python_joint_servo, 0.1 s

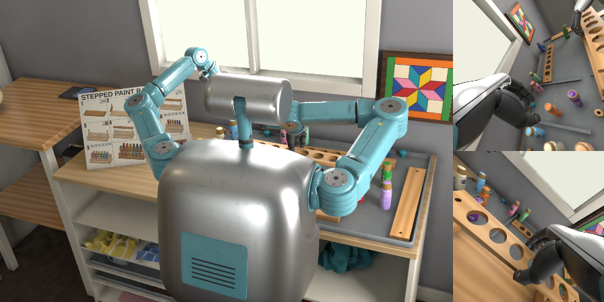R joints 117 20 -90 122 65 -94 103, 470 -17 173, 1 3 -100, 100 0 1, 51, tips 15 12 124, 24 78 125, 6 79 125. L joints 110 51 -74 76 104 -76 -24, 624 279 240, 0 0 -100, -64 77 0, 29, tips 14 -25 125, 24 -69 126, 7 -69 126. Torso joints 178. Base. Camera -887 -479 1082, 75 40 -53, 41 -91 -10
right.servo_j([2.039, 0.341, -1.579, 2.137, 1.135, -1.641, 1.796])
right.gripper.move(0.051)
right.move_thumb(0.015, 0.012, 0.124)
right.move_index(0.024, 0.078, 0.125)
right.move_middle(0.006, 0.079, 0.125)
left.servo_j([1.918, 0.885, -1.300, 1.327, 1.813, -1.328, -0.417])
left.gripper.move(0.029)
left.move_thumb(0.014, -0.025, 0.125)
left.move_index(0.024, -0.069, 0.126)
left.move_middle(0.007, -0.069, 0.126)
torso.move(0.178)
base.move(0.000, 0.000, 0.000)

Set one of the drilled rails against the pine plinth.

right.servo_j([2.025, 0.265, -1.584, 2.258, 1.150, -1.727, 1.968])
right.gripper.move(0.036)
right.move_thumb(0.015, 0.023, 0.123)
right.move_index(0.023, 0.072, 0.125)
right.move_middle(0.006, 0.072, 0.124)
left.servo_j([1.916, 0.884, -1.300, 1.326, 1.812, -1.327, -0.418])
left.gripper.move(0.028)
left.move_thumb(0.015, -0.025, 0.125)
